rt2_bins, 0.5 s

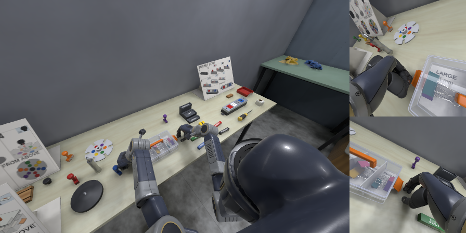R 491 -364 18, 18 24 -95, 98 -6 17, 15, tips 15 32 125, 24 61 126, 6 62 126, -10 40 66, -21 40 59. L 505 -48 19, 0 -12 -99, -65 -75 10, 0, tips 21 -44 80, 17 -47 124, 6 -44 74, -10 -40 66, -22 -39 60. Base. Camera 101 -50 667, 60 -42 -68, -57 -82 0

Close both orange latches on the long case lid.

0 128 137 132 128 128 128 215 128 128 128 128 128 128 128 128 128 128 128 128 128 128 128 128 125 128 128 128 128 254 128 128 128 128 128 128 128 128 128 128 128 128 128 128 128 128 128 128
